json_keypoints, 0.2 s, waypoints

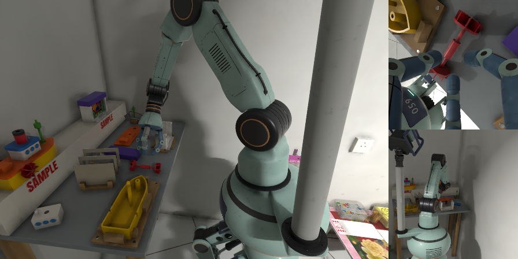R 340 -91 66, 1 61 -79, 1 -79 -61, 30, tips 0 -24 147, 20 11 146, -20 11 146. Base. Camera 111 515 495, 8 -88 -46, -99 -11 5
{"arm": {"points": [339.3, -163.7, 160.9, 339.9, -71.1, 80.7, 340.3, -110.6, 50.5], "thumb": [0.0, -23.5, 146.6], "index": [19.5, 11.3, 146.1], "middle": [-19.5, 11.2, 146.1]}, "base": [0.0, 0.0, 0.000]}

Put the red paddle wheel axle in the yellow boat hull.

{"arm": {"points": [338.5, -161.5, 155.1, 339.6, -68.4, 75.2, 340.1, -109.3, 44.1], "thumb": [0.0, -23.9, 146.7], "index": [20.6, 11.7, 146.6], "middle": [-20.6, 11.7, 146.6]}, "base": [-0.6, 0.0, 0.000]}
